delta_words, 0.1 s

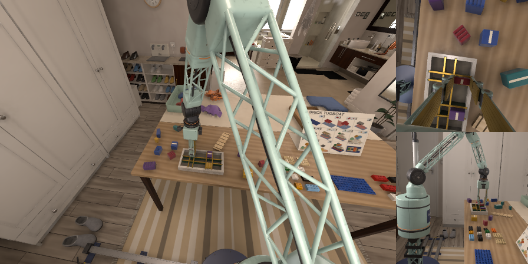R -36 717 596, 0 100 0, 13 0 99, 51. Base. Camera 783, 0 67 74, 100 0 0

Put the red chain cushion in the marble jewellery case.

R right 0 open 15 B500500500
